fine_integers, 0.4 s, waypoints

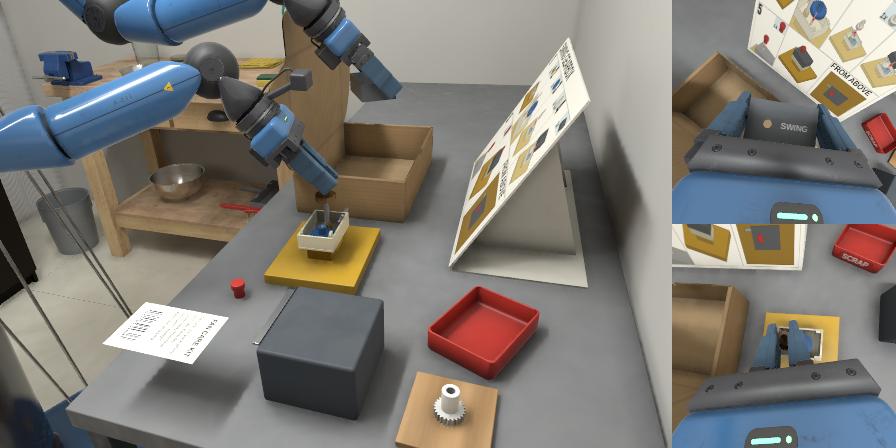R 555 -251 131, 62 -22 -75, -34 -94 -1, 16. L 694 -135 238, 67 -7 -74, -10 -100 0, 87. Base. Camera 376 -939 447, 23 84 -48, 95 -29 -6
55457,-25099,13140,27966,-4983,10493,1611,69380,-13536,23758,28977,-1444,11131,8731,0,0,0

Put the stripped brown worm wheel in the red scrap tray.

57565,-29529,15407,27425,-6133,10246,0,69447,-13586,23804,28906,-1502,11138,7731,6,31,3
